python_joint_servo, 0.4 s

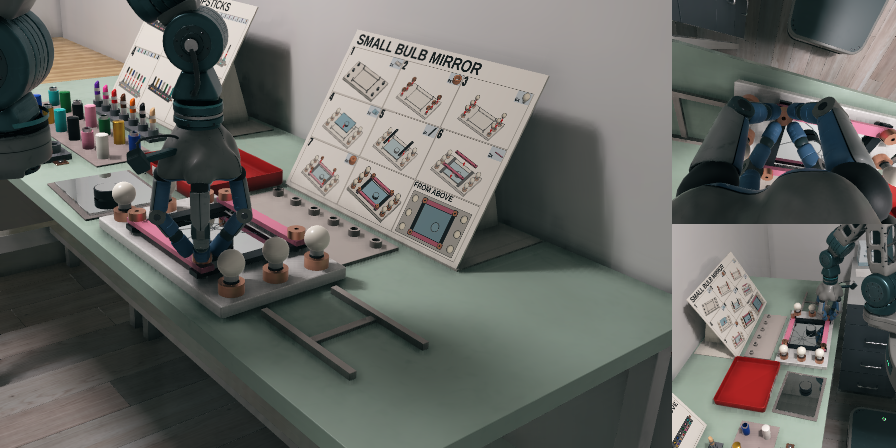R joints 18 19 6 144 0 30 -97, 406 -193 68, 0 0 -100, 50 86 0, 19, tips 0 -19 157, 19 0 158, 0 19 157, -18 0 157. Torso joints 590. Camera -69 -1047 501, 58 72 -38, 79 -62 4
arm.servo_j([0.315, 0.328, 0.099, 2.520, 0.001, 0.523, -1.686])
arm.gripper.move(0.019)
arm.move_thumb(0.000, -0.019, 0.157)
arm.move_index(0.019, 0.000, 0.158)
arm.move_middle(0.000, 0.019, 0.157)
arm.move_ring(-0.018, 0.000, 0.157)
torso.move(0.590)

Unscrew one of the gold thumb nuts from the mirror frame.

arm.servo_j([0.318, 0.326, 0.094, 2.519, 0.001, 0.531, -1.694])
arm.gripper.move(0.018)
arm.move_ring(-0.018, -0.001, 0.157)
